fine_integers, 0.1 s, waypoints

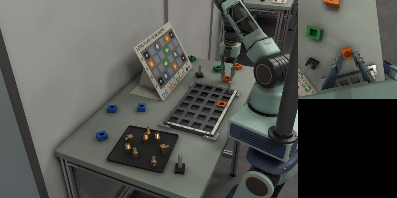R 420 -394 40, -1 0 -100, -98 -22 1, 35. Base. Camera -341 1027 871, 59 -62 -53, -74 -67 -4
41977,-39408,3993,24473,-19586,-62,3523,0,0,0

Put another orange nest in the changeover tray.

41981,-38989,4968,24635,-19431,-77,2391,-3,8,0
